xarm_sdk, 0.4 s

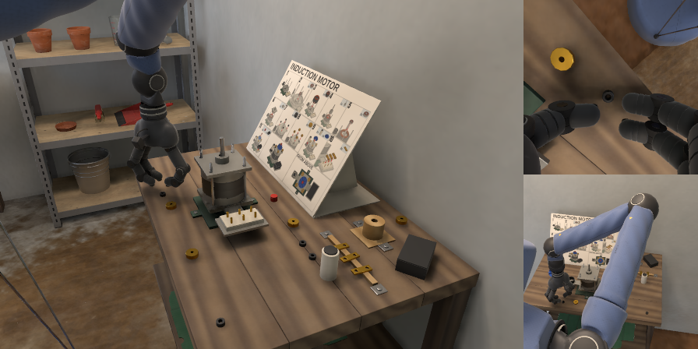R 530 60 32, -1 0 -100, -76 65 0, 20, tips 0 -23 159, 15 21 160, -15 20 160. Base. Camera 481 -882 542, 28 84 -47, 95 -31 0
arm.set_servo_cartesian([530.4, 59.5, 31.8, 179.8, -0.4, -130.5])
arm.set_gripper_position(113)
arm.move_thumb(0.0, -22.6, 158.9)
arm.move_index(15.2, 20.5, 160.0)
arm.move_middle(-15.2, 19.8, 160.4)
base.move(0.0, 0.0, 0.0)

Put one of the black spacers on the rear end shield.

arm.set_servo_cartesian([531.5, 58.3, 7.4, 179.9, -0.3, -130.5])
arm.set_gripper_position(45)
arm.move_thumb(0.0, -16.9, 159.0)
arm.move_index(15.2, 12.7, 160.1)
arm.move_middle(-15.2, 11.9, 160.4)
base.move(0.0, -0.1, 0.0)
